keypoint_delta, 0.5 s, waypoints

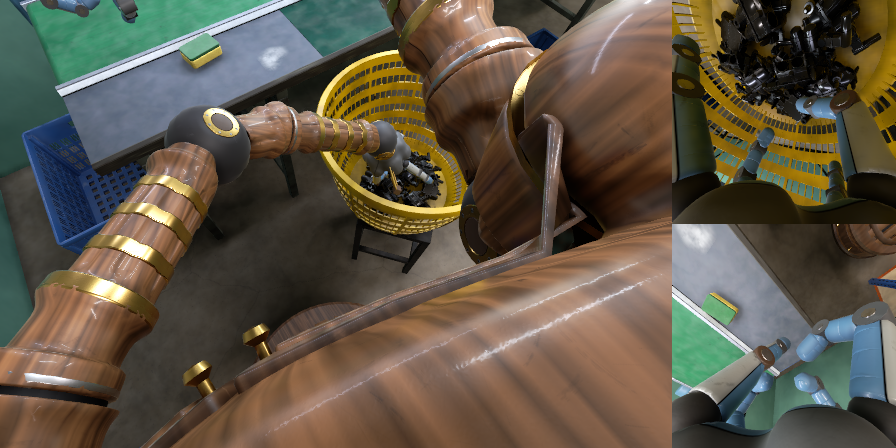R -380 372 585, 0 100 0, -79 0 -62, 15, tips 0 0 179, 34 0 132, 0 34 132, -34 0 132. L 171 843 594, 25 88 40, -46 47 -75, 53, tips 0 37 179, 134 0 167, 0 -35 179, -133 0 168. Camera 1379, 0 91 41, 100 0 0

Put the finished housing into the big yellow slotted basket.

R500500500504500503497500497i500500500m500500500r500500500 L496487494498502498502498504t500501500i512500491m500498500r487500489
